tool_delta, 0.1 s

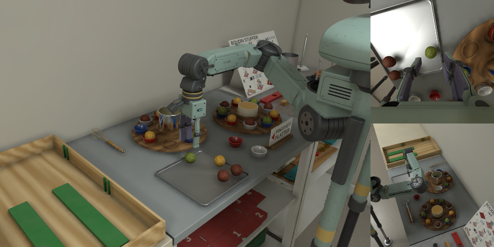R 31 530 941, 0 100 0, -54 0 84, 50. Base. Camera 1445, 1 45 89, 100 -2 0

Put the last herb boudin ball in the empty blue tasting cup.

R500500500500500500500 B500500500
